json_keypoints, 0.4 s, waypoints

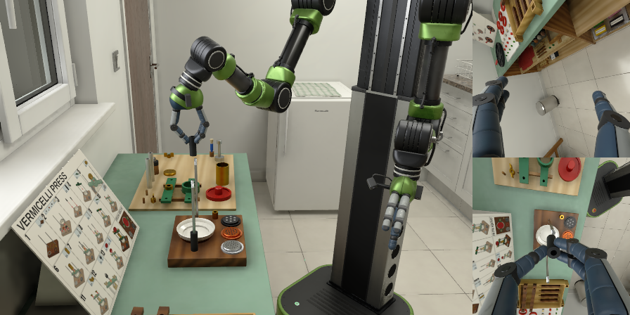R 650 -167 304, -7 4 -100, -88 48 8, 9, tips 0 -13 145, 12 13 146, -12 14 146. L 473 365 168, 67 24 -70, -66 -24 -71, 126, tips 0 75 145, 12 -74 147, -12 -74 147. Base. Camera 1292 731 683, -62 -69 -37, -74 67 1
{"right": {"points": [658.2, -171.9, 423.6, 662.4, -174.3, 302.8, 637.1, -160.6, 305.1], "thumb": [0.0, -12.8, 145.1], "index": [11.5, 12.8, 146.4], "middle": [-11.5, 13.6, 145.8]}, "left": {"points": [392.6, 335.7, 251.8, 424.7, 347.6, 115.5, 521.3, 382.1, 219.6], "thumb": [0.0, 75.1, 145.5], "index": [11.5, -74.0, 146.6], "middle": [-11.5, -73.9, 146.6]}, "base": [0.0, 0.0, 0.000]}

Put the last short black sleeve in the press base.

{"right": {"points": [655.8, -162.8, 422.6, 655.2, -162.3, 302.2, 637.6, -153.0, 304.0], "thumb": [0.0, -5.6, 142.3], "index": [11.5, 5.2, 143.5], "middle": [-11.5, 8.8, 144.0]}, "left": {"points": [392.7, 335.3, 251.8, 424.9, 347.4, 115.6, 521.4, 381.8, 219.8], "middle": [-11.5, -74.4, 146.8]}}
